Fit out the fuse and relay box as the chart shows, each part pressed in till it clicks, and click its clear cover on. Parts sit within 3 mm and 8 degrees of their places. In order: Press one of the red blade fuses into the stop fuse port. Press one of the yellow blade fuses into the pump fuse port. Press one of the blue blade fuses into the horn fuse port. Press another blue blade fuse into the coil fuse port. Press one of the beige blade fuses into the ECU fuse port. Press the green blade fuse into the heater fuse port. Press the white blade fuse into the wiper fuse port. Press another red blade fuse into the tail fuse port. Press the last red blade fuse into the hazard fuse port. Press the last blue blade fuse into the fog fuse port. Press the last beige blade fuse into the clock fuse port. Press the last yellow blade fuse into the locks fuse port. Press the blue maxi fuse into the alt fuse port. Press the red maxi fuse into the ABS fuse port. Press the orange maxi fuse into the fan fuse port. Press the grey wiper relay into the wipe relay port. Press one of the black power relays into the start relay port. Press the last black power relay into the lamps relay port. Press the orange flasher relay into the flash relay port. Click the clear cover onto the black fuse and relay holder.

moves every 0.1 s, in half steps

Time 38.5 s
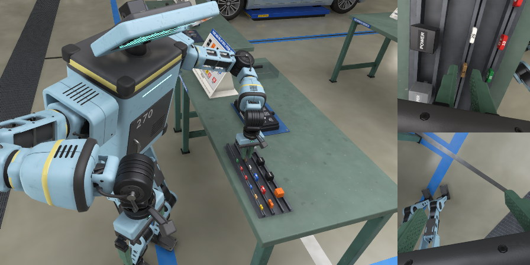C540 R473653339500600500453500412110e396593344 L562724484500600500403500474019e554646556

L500522500
L499512501
hold
hold
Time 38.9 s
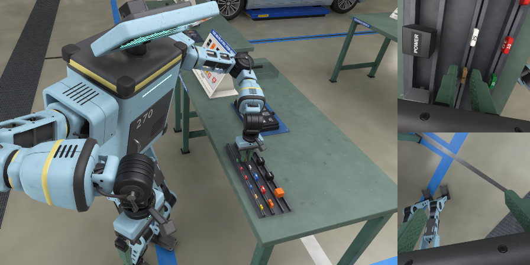C540 R473652339500600500453500412110e396593344 L562728484500600500403500474019e553648556

L501500499500500500481
hold
hold
hold
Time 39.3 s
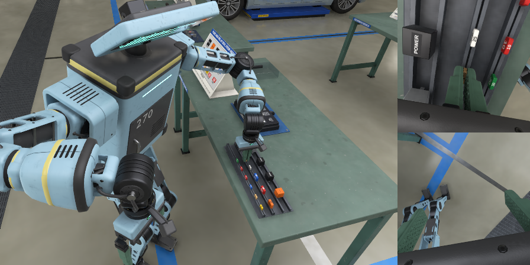C540 R473653339500600500453500412110e396593344 L562728484500600500403500474004e553648556

L500494500
L501474501
L503450506
L504434526e497460532
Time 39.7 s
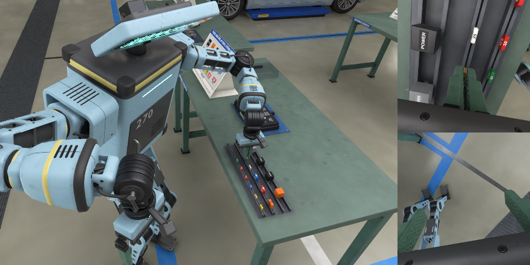C540 R473653339500600500453500412110e396593344 L562722484500600500403500474004e553645557

L508432550
L512450576
L514476593
L517492601
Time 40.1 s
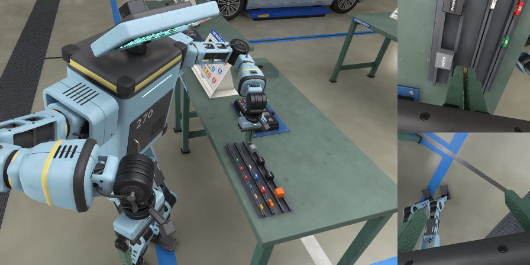C540 R473653339500600500453500412110e396593344 L565711500500600500403500474004e548637572

L518498603
L518500600501498501500
L518500600
L518500603
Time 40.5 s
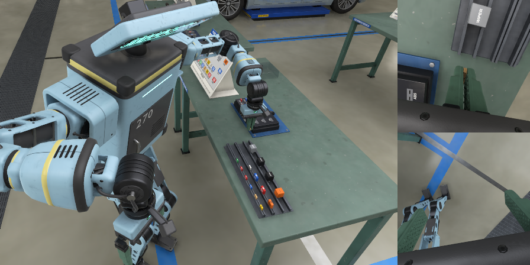C540 R473653339500600500453500412110e396593344 L569711522499600500404499473004e536633588

L517500601
L518500603
L519500601
L518500600
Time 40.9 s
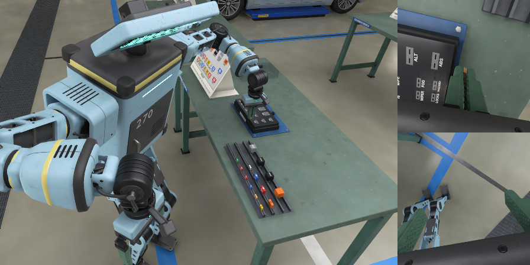C540 R473652339500600500453500412110e396593344 L573711545499600500404499473004e525629598

L518500600501498499500
L517502601
L517502601
L518506600
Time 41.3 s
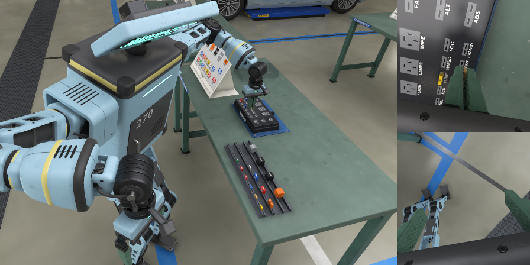C540 R473653339500600500453500412110e396593344 L577711567500600500404500472004e516625603

L517514593e483500511
L511526566
L508530536
L501522516
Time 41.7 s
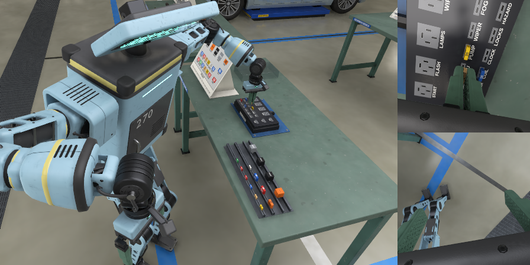C540 R473652339500600500453500412110e396593344 L579716582500600500404500472004e515626603

hold
L500500500
hold
hold
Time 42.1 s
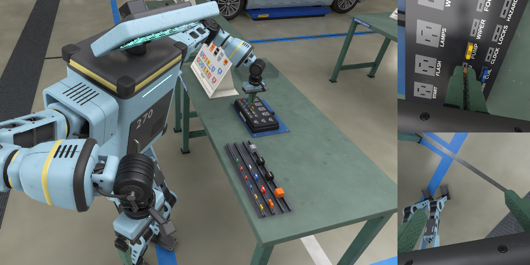C540 R473652339500600500453500412110e396593344 L579717582500600500404500472004e515626603

L500504500
L499506499
L499508499
L500510500
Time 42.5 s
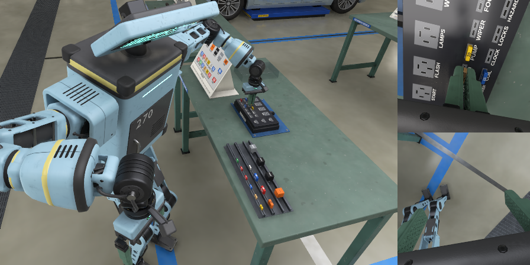C540 R473653339500600500453500412110e396593344 L579718582500600500404500472004e516626603

L500512500
L500516500
L500520500
L500524500
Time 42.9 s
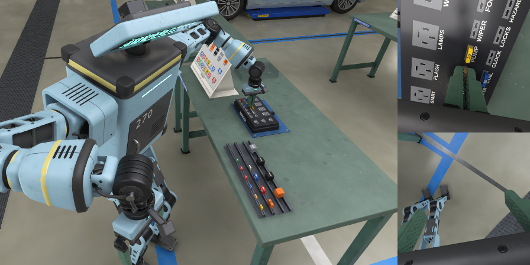C540 R473653339500600500453500412110e396593344 L579720582500600500404500472004e516626603

hold
hold
L500508500
L500502500
L500500500
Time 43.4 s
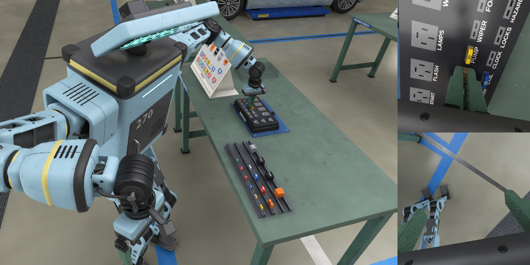C540 R473653339500600500453500412110e396593344 L579720582500600500404500472004e517627603

L500500500500500500512
hold
hold
hold
L501496499
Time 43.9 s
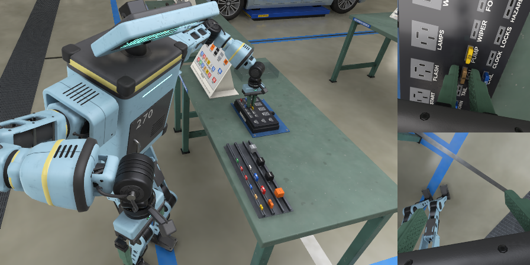C540 R473652339500600500453500412110e396593344 L579720582500600500404500472016e516627603

L499478493
L495462480
L487466450
L478478420499500501503
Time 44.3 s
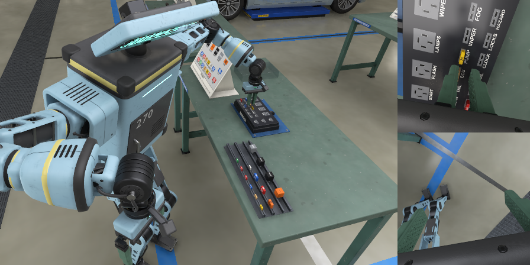C540 R473652339500600500453500412110e396593344 L578714577500600500404500472016e515625604

L473490400
L472498393
L472500393
L472500393
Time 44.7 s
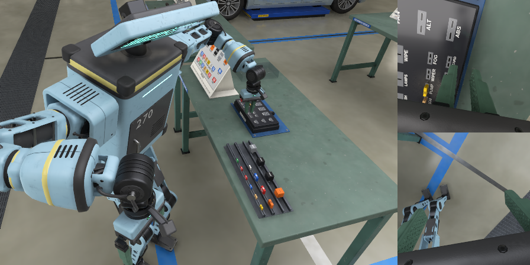C540 R473653339500600500453500412110e396593344 L572713554500600500404500472019e520627601

L472500393500502500500
L469502392
L471500394e554518459
L472500393e560516448
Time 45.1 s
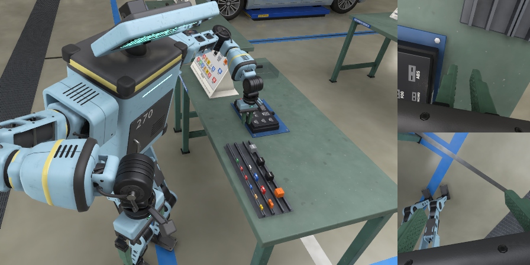C540 R473653339500600500453500412110e396593344 L565713530500600500404500473019e531632593

L472500393
L471504394
L471506394499502501500
L472510393
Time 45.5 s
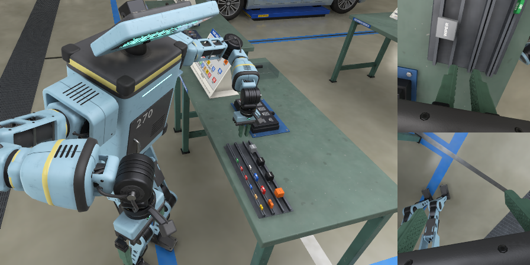C540 R473653339500600500453500412110e396593344 L559713506500600500404500473019e544637578

L472516395
L473520400e545526410
L478518417
L484514441
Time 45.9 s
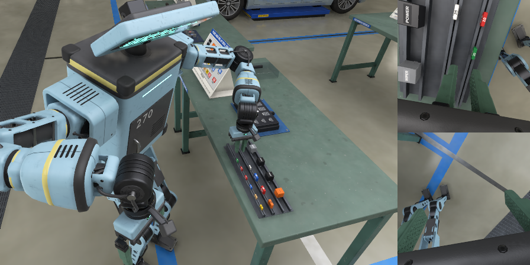C540 R473653339500600500453500412110e396593344 L553717485499600500404500474019e553643559

L491508470
hold
hold
hold
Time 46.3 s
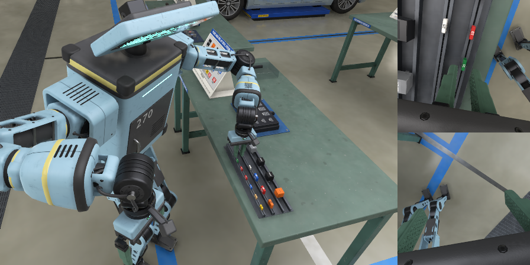C540 R473652339500600500453500412110e396593344 L552718481500600500404500474019e554644555

L500520500
L500538500
L499540501
L500532500
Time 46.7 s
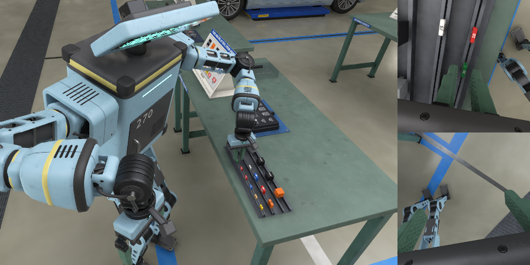C540 R473653339500600500453500412110e396593344 L552724481499600500404499474019e554647555

L500522500
L500512500
hold
hold
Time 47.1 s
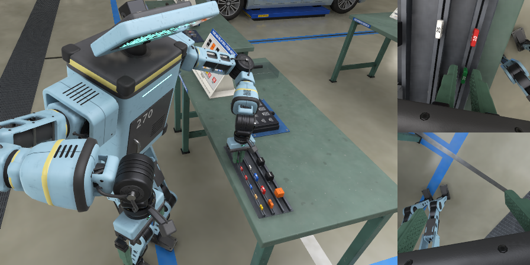C540 R473652339500600500453500412110e396593344 L552728481499600500403500474019e553649554

L500500500500500500481
hold
hold
hold
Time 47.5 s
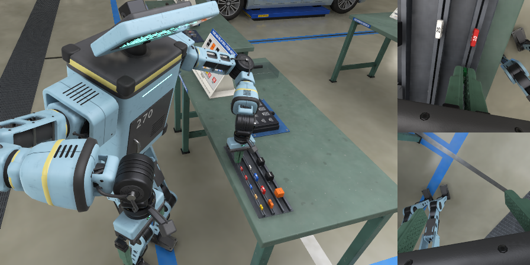C540 R473653339500600500453500412110e396593344 L552728481499600500403500474005e553649554

L500496500
L501472501
L501446507
L506430530e497458538
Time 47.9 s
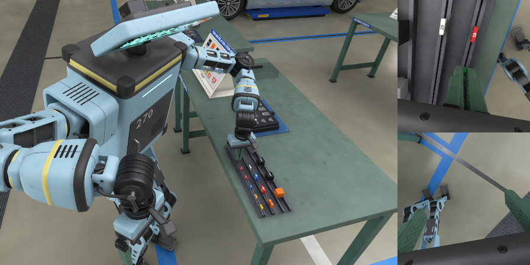C540 R473653339500600500453500412110e396593344 L552722482500600500404500474004e554646556

L510430558e484452563
L515452584e468460583
L515478600e453470591
L516494607e445476591
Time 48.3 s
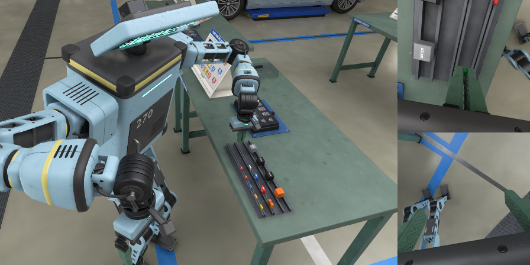C540 R473653339500600500453500412110e396593344 L555711499500600500404499474004e547637573

L519498607e440474585
L518500608
L518498606501498499500
L516502607
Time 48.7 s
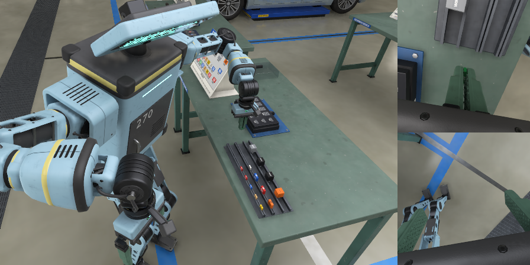C540 R473652339500600500453500412110e396593344 L559711523500600500404500473004e533632591

L518502608
L519500607
L519500607
L518500608
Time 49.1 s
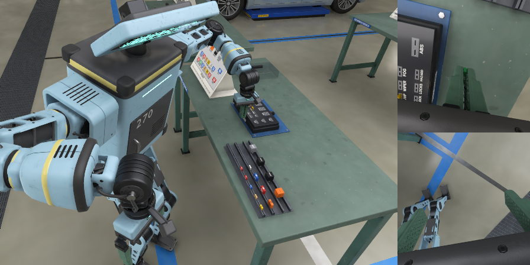C540 R473653339500600500453500412110e396593344 L563711547500600500404500473004e519627602

L518500608
L518500608e454488521
L518502608500498500500e457492518
L518506606
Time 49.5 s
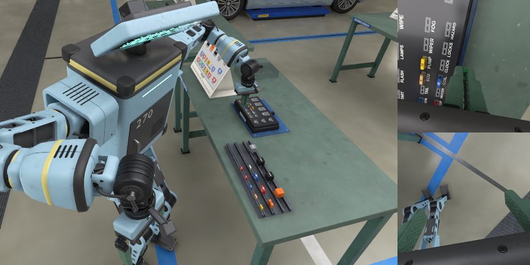C540 R473653339500600500453500412110e396593344 L567711571500600499404499472004e508623607

L518512600
L512524573501500499500
L507532543
L503524519
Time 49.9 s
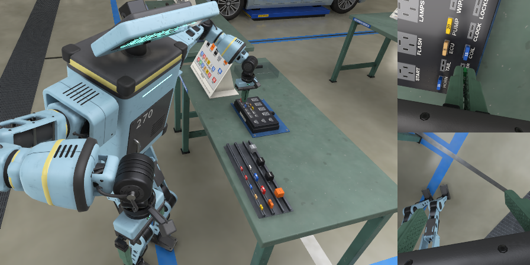C540 R473652339500600500453500412110e396593344 L570716587500600500404500472004e507623607

L501508504
hold
hold
L499504499
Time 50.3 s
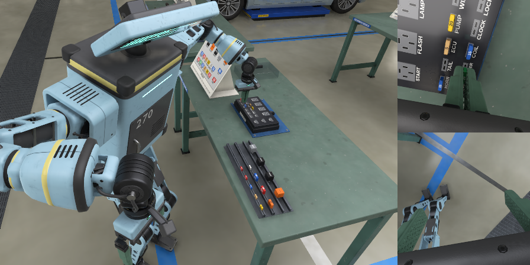C540 R473652339500600500453500412110e396593344 L570717588500600500404500472004e507623607

L499508499
L499508499
L499508499
L500512500
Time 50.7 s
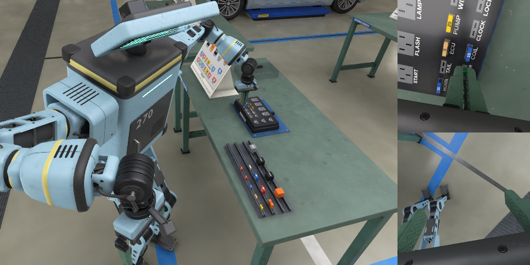C540 R473653339500600500453500412110e396593344 L570718587500600500404500472004e508623607

L500516500
L500520500
L500526500
L499526499
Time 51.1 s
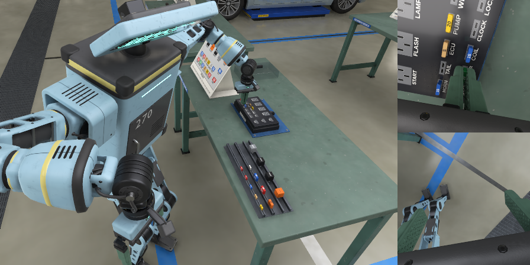C540 R473653339500600500453500412110e396593344 L570720588501600500404501472004e509624606

hold
hold
L500508500
L500502500
L499500499
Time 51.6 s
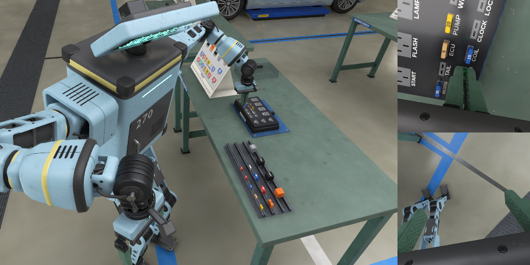C540 R473653339500600500453500412110e396593344 L570720587500600500404500472004e509624606

L500500497500500500512
hold
hold
hold
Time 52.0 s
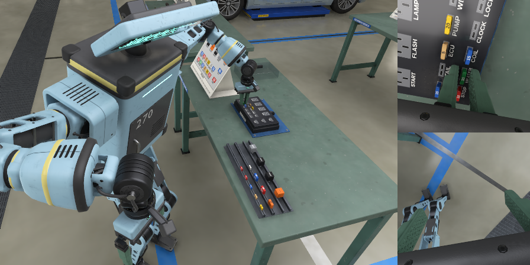C540 R473652339500600500453500412110e396593344 L570720587500600500404500472016e509624606

L500496500
L500478494
L499462482
L498466450
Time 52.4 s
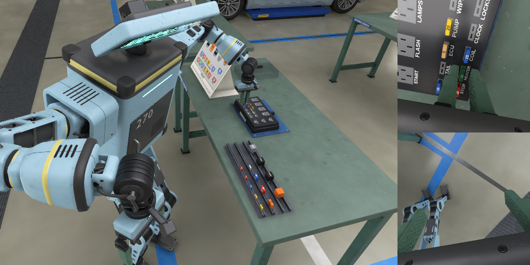C540 R473652339500600500453500412110e396593344 L570716585500600500404500472016e507623607

L497480416500500500503
L498492397
L497498389
L497500389
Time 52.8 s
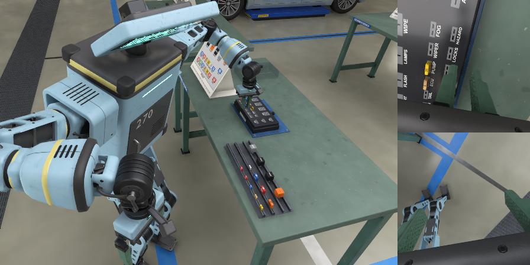C540 R473653339500600500453500412110e396593344 L569713567500600500404500472019e513624604

L497500389499502501500
L495500391
L495500388
L495500391e566524451
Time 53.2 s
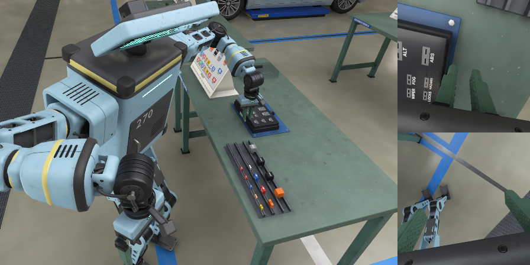C540 R473652339500600500453500412110e396593344 L568713540500600500404500473019e525630597

L497500389e568522444
L497500389e566520439
L494502389e565522432
L498500391e561520425
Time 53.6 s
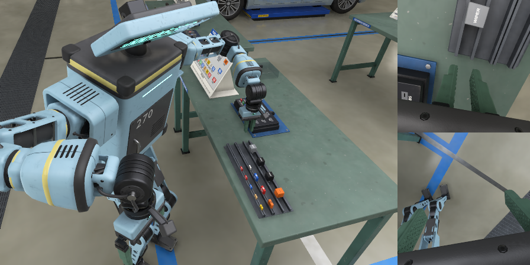C540 R473653339500600500453500412110e396593344 L567713515500600500404500473019e540635583

L497500389
L495506391500502500500
L495514394
L496518392
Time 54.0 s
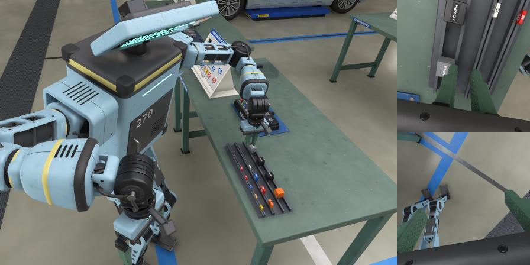C540 R473653339500600500453500412110e396593344 L566714491500600501404500474019e552640564

L496520398e534520407
L495518415
L499514439
L499506469
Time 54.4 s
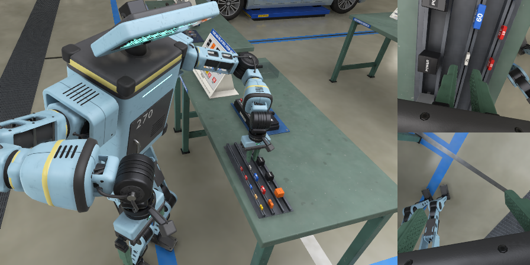C540 R473653339500600500453500412110e396593344 L565718473500600501404500474019e557644546

L499502490
hold
hold
L500518500
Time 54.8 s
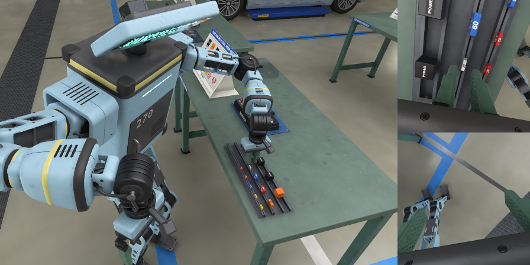C540 R473652339500600500453500412110e396593344 L565718471500600500404500474019e557644545

L500536500
L499540501
L500534500
L500522500
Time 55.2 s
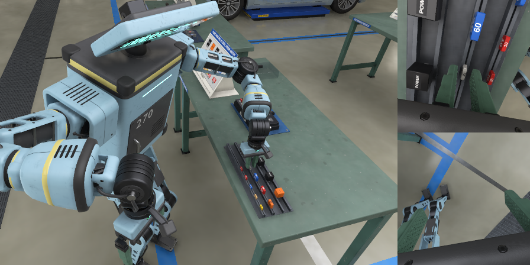C540 R473653339500600500453500412110e396593344 L565725471500600500403500474019e556648544

L500512500
hold
hold
L500500500500500500481
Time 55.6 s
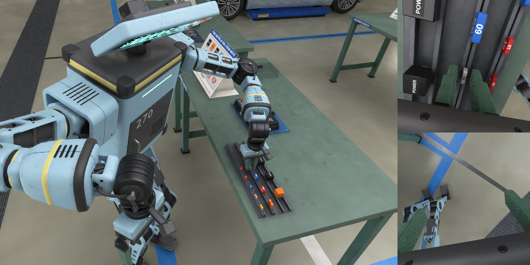C540 R473652339500600500453500412110e396593344 L565728471500600500404500474019e556649543

hold
hold
L500500500
L500496500
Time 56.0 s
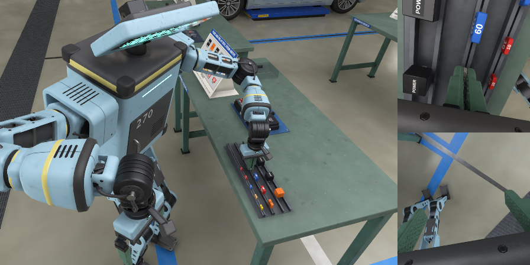C540 R473653339500600500453500412110e396593344 L565728471500600500404500474004e556649543

L500474500
L501450504
L504434526e501462534
L509434549e495456554
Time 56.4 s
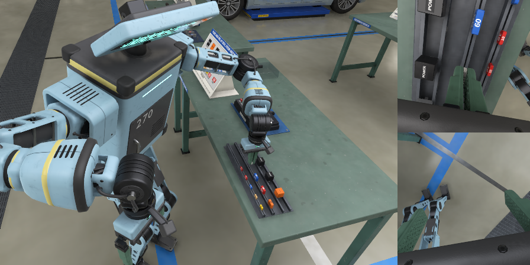C540 R473653339500600500453500412110e396593344 L566718474500600500404500474004e557644547

L514452571e484466571
L517474590e475476582
L518490600e468482586
L520496599e464484582
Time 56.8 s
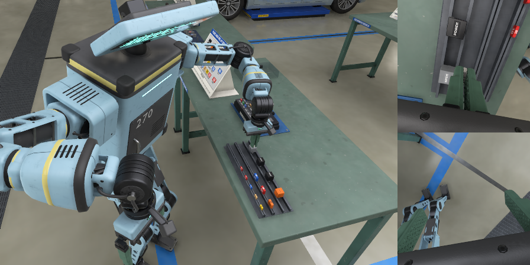C540 R473653339500600500453500412110e396593344 L569711492500600500404500474004e552638565

L518500597500498500500e458484576
L518502600e454484572
L518500600
L518502600
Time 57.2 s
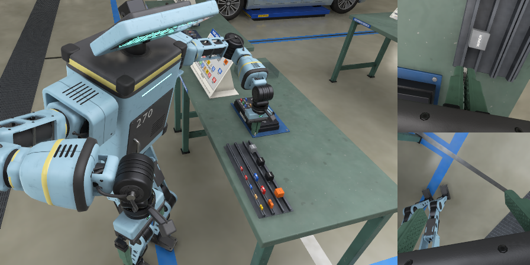C540 R473653339500600500453500412110e396593344 L573711514500600500404500473004e542634581

L520500599
L520500599
L520500599
L518500600
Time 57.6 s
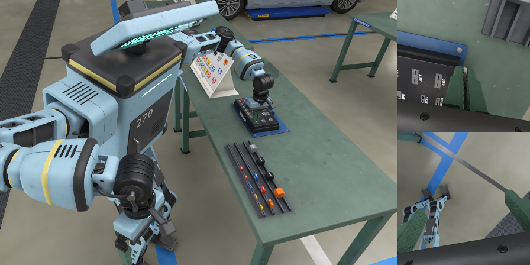C540 R473653339500600500453500412110e396593344 L577711533500600500404500473004e532631592

L518502600
L518502600501498499500
L518506597
L517514590
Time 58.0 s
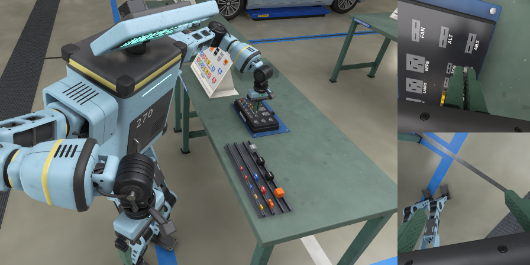C540 R473652339500600500453500412110e396593344 L582711558500600500404500472004e523628599

L513524564
L507530537
L504520516
hold
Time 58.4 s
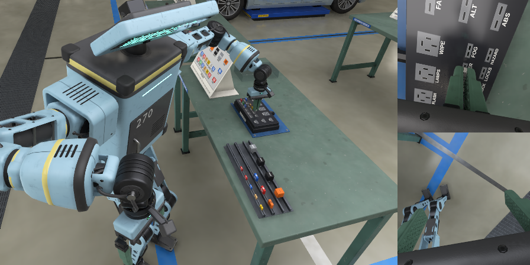C540 R473653339500600500453500412110e396593344 L584717568500600500404500472004e522628599

hold
L500500500
L500502500
L500504500
L497508500
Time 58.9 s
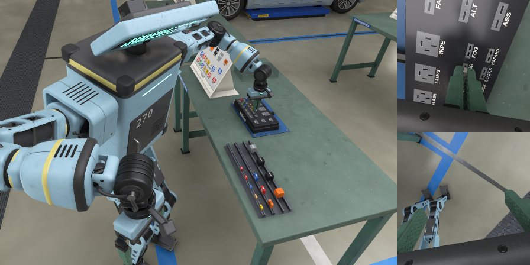C540 R473653339500600500453500412110e396593344 L584717568500600500404500472004e522628599

L497510500
L500510500
L500512500
L500516500
